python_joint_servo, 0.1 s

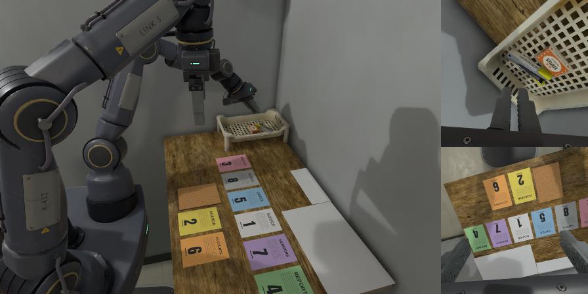R joints -58 32 -19 48 -6 115 39, 377 25 1324, 0 0 -100, 0 100 0, 110. L joints 4 24 -33 83 24 32 2, 575 493 1074, 61 10 -78, -66 62 -43, 7. Torso joints 545. Base. Camera 406 -495 1572, 2 82 -57, 100 -4 -3
right.servo_j([-1.016, 0.562, -0.328, 0.833, -0.099, 2.003, 0.684])
right.gripper.move(0.110)
left.servo_j([0.075, 0.421, -0.580, 1.450, 0.412, 0.554, 0.029])
left.gripper.move(0.007)
torso.move(0.545)
base.move(0.000, 0.000, 0.000)

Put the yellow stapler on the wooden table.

left.servo_j([0.074, 0.420, -0.580, 1.452, 0.411, 0.554, 0.030])
left.gripper.move(0.004)
